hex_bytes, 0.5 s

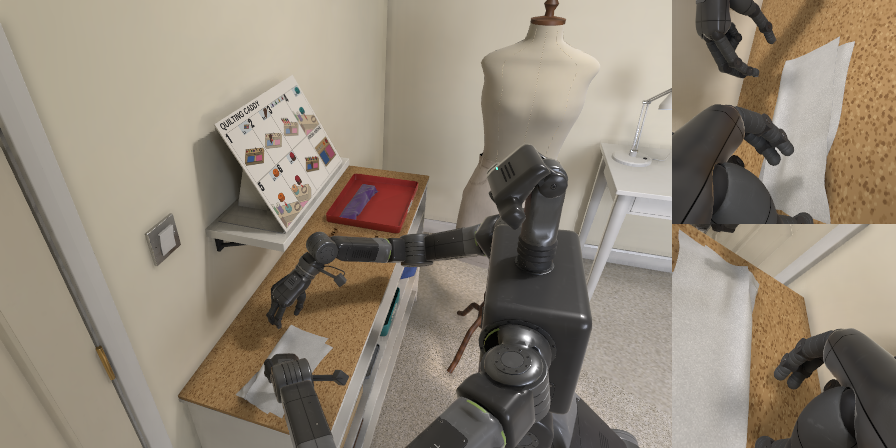R -160 886 891, -19 98 7, -72 -9 -68, 52, tips 15 14 124, 24 80 126, 6 80 126, -10 40 66, -21 39 60. L -140 885 657, -19 98 6, 15 9 -98, 52, tips 15 -13 124, 24 -81 125, 6 -80 125, -10 -40 66, -21 -39 59. Base. Camera 961, -2 55 84, 100 3 0

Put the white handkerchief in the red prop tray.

80D8108007FC7E479875180080080080080080080080080080080080080080080083080C7F380E7F3877754800800800800800800800800800800800800800800800800800800
